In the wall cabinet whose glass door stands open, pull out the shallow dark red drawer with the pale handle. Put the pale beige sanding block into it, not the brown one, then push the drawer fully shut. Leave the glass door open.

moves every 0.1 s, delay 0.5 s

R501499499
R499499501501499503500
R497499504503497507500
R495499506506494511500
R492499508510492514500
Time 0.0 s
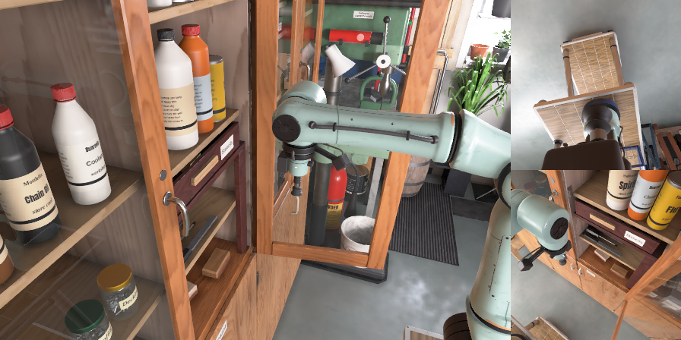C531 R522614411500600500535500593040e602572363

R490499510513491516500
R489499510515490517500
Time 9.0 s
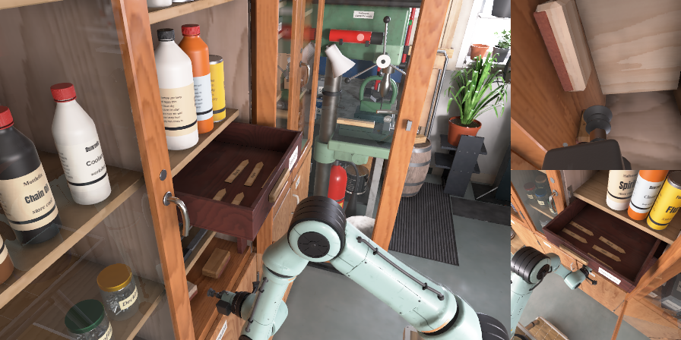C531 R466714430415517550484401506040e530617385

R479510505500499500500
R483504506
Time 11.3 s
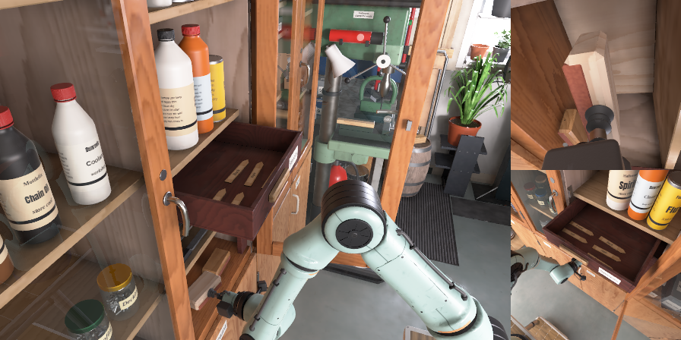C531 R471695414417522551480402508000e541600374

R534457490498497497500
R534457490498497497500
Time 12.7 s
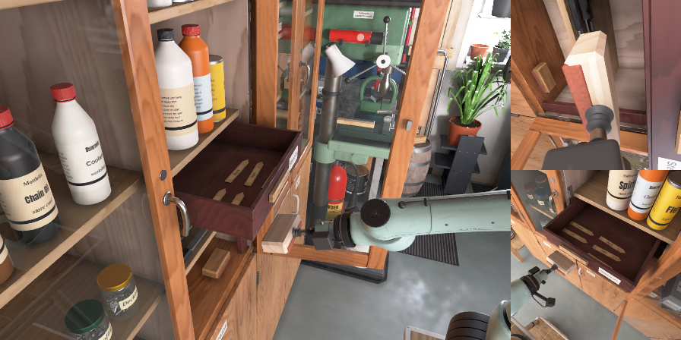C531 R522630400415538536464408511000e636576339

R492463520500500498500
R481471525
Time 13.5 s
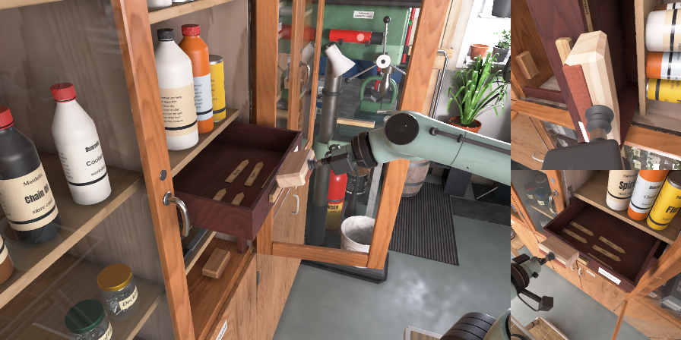C531 R526594410417546531455411512000e632579326

R459525524500502499500
R460527525
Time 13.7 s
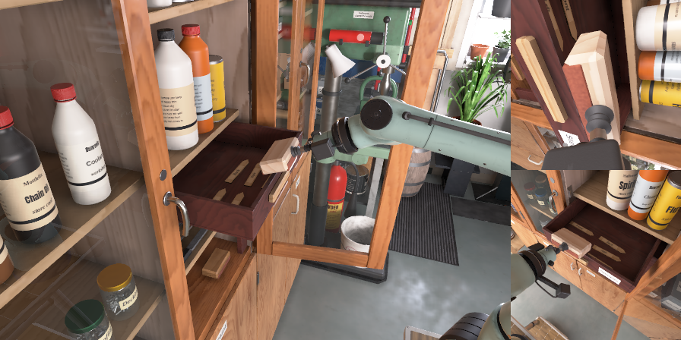C531 R517591418417547531455412513000e625575334

R460525526
R459522528501498502500
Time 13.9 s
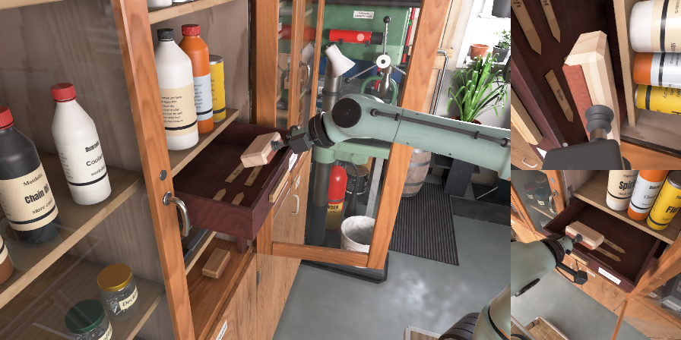C531 R507593425418548532454412514000e617573343

R460518529501497503500
R463515530501497503500
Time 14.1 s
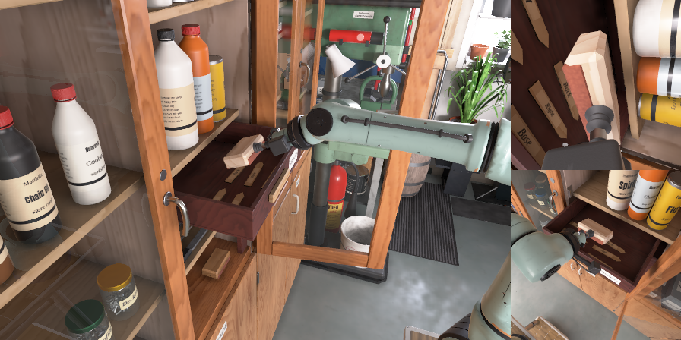C531 R498598431419549533453413515000e610572352

R467512526502497503500e478513539
R474511521502497503500e483512532
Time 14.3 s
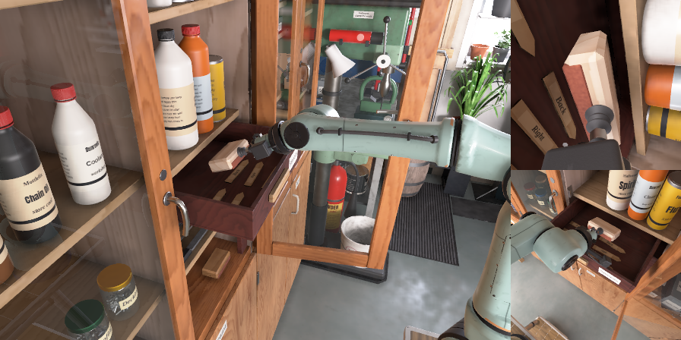C531 R489604437420549534453413516000e604572361

R482510514
R487510506
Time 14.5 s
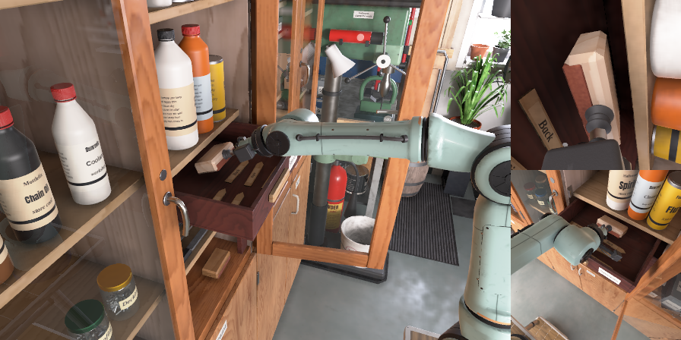C531 R480609444419548532454412514000e597573371

R493511502500500500530
R497506500
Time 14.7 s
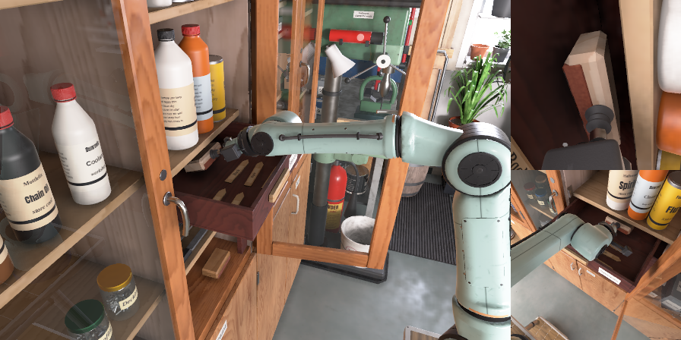C531 R471612450417546531455412513000e591576380

hold
hold
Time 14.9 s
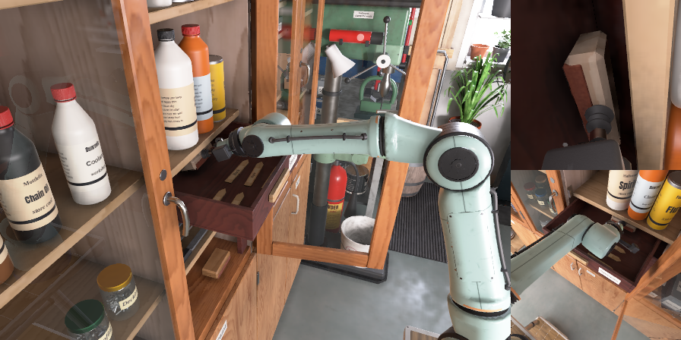C531 R466614455415544530457410511000e587579388

hold
hold
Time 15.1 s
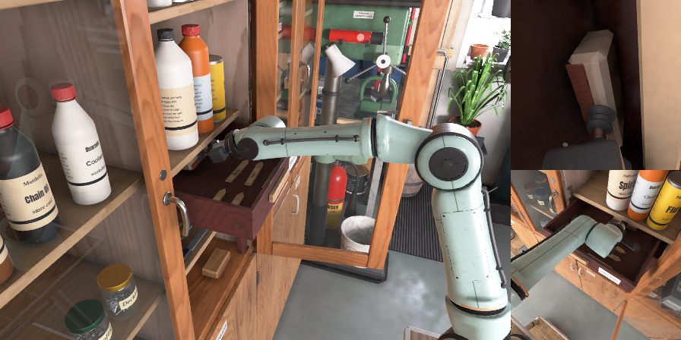C531 R464616456415544530457410511000e584580391

hold
R509494496499500500500
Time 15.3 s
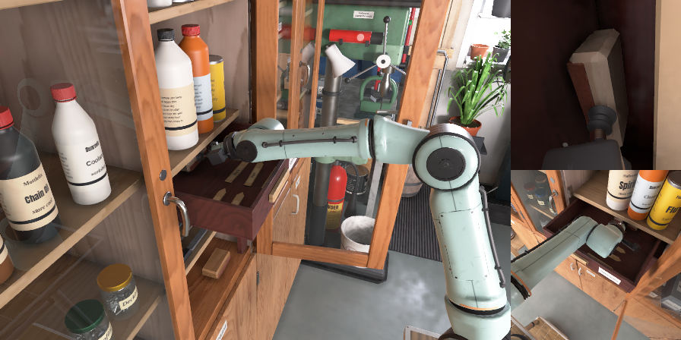C531 R463618456415544530457410511040e583581391

R518488493498500499500
R528482489497500498500
R536478487497501498500
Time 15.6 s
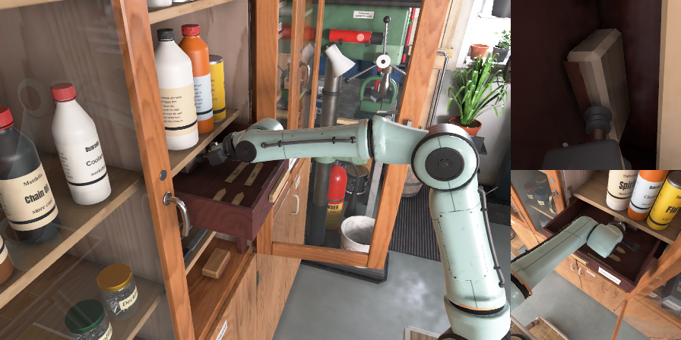C531 R463618456415544529457410511040e583581391

R542476485496501498500
R546476484495501498500
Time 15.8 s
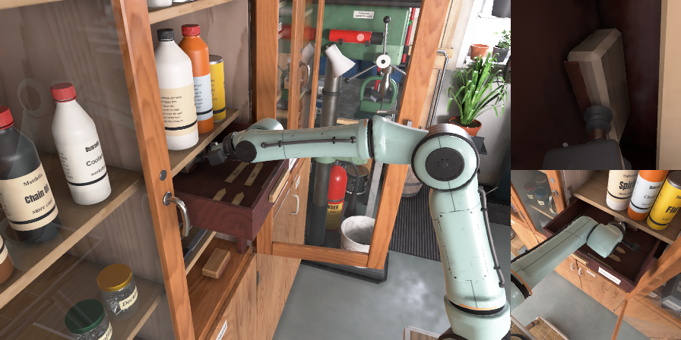C531 R464618456415544529457410511040e583581391

R548478483495501500500
R548480482495502501500
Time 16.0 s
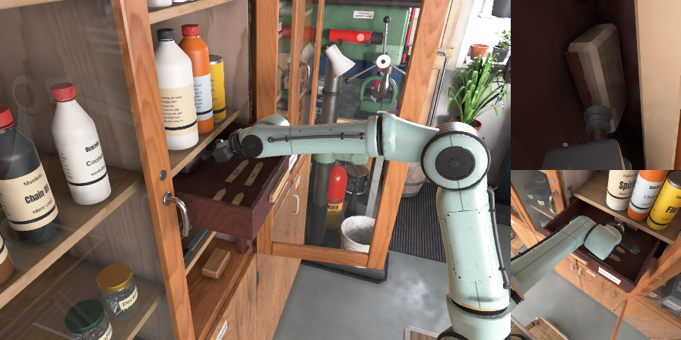C531 R468615455416546529456411513040e587579390

R549485482494502503500
R550489483492502506500
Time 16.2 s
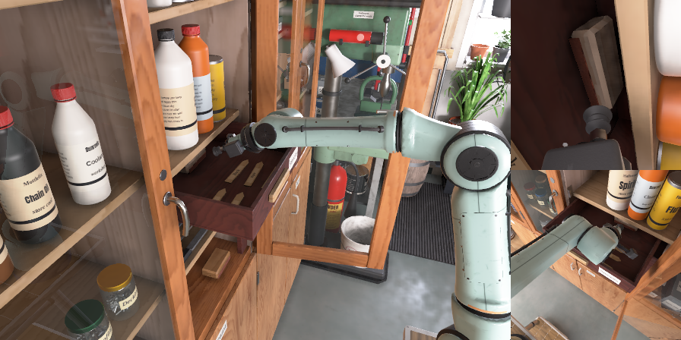C531 R477610452417547528455412516040e593577385

R548494484490503510500
R544499485489503513500
